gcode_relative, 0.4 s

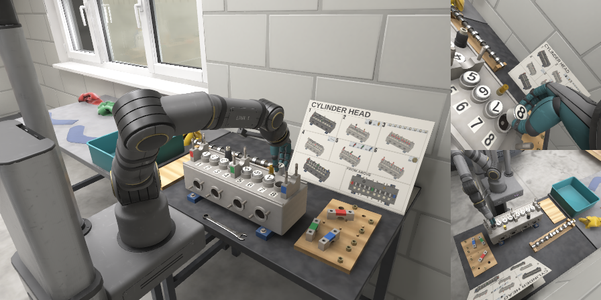R 411 -178 984, 0 1 -100, 99 10 0, 25, tips 14 19 104, 20 57 105, 5 55 105. Base. Camera -276 -609 1433, 66 61 -44, 66 -75 -5

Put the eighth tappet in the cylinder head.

G91 G1 X0.2 Y-0.7 Z-16.8 A0.0 B-0.4 C-0.5 S9.6
M100 (thumb) -0.8 -0.7 0.9
